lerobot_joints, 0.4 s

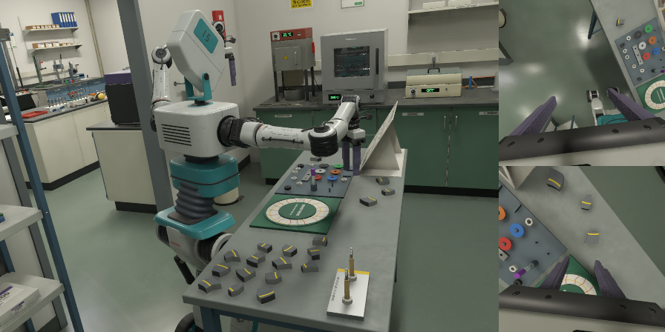R joints 62 87 -50 104 -89 102 47, 372 -484 965, -1 0 -100, -51 -86 0, 62. L joints 157 24 -137 66 -35 107 -155, 438 243 1277, 0 0 -100, 0 -100 0, 128. Torso joints 345. Base. Camera -937 -1218 1519, 68 66 -32, 67 -73 -10
{"right_j1.pos": 61.6, "right_j2.pos": 86.5, "right_j3.pos": -50.4, "right_j4.pos": 103.8, "right_j5.pos": -88.8, "right_j6.pos": 101.7, "right_j7.pos": 47.4, "right_grip.pos": 48, "left_j1.pos": 156.6, "left_j2.pos": 23.7, "left_j3.pos": -137.2, "left_j4.pos": 66.2, "left_j5.pos": -34.6, "left_j6.pos": 107.5, "left_j7.pos": -154.7, "left_grip.pos": 100, "t1.pos": 345.3, "forward.pos": 0.0, "left.pos": 0.0, "turn_left.pos": 0.0}

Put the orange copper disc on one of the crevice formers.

{"right_j1.pos": 66.1, "right_j2.pos": 63.3, "right_j3.pos": -51.4, "right_j4.pos": 93.5, "right_j5.pos": -99.9, "right_j6.pos": 107.0, "right_j7.pos": 62.0, "right_grip.pos": 48, "left_j1.pos": 156.6, "left_j2.pos": 23.7, "left_j3.pos": -137.2, "left_j4.pos": 66.2, "left_j5.pos": -34.5, "left_j6.pos": 107.5, "left_j7.pos": -154.7, "left_grip.pos": 100, "t1.pos": 345.3, "forward.pos": 0.0, "left.pos": 0.1, "turn_left.pos": 0.0}
